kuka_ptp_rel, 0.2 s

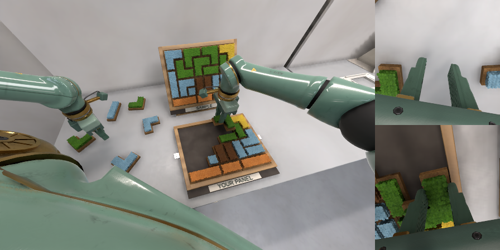R joints 98 -3 -101 66 -116 95 -89, 519 55 67, 1 0 -100, 77 63 0, 29. L joints 42 117 -67 137 101 -62 26, 240 450 61, 0 0 -100, -32 -95 0, 31. Torso joints 289. Base. Head 26 54. Camera 151 32 486, 52 25 -81, 43 -90 0

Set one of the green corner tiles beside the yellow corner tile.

R: PTP_REL {A1 0.31, A2 0.06, A3 0.08, A4 0.29, A5 0.02, A6 0.19, A7 0.12}
R: GRIP(0.0)
L: PTP_REL {A1 2.70, A2 5.87, A3 -8.08, A4 -4.85, A5 3.51, A6 6.32, A7 -12.10}
SET_torso({t1 -1.8})
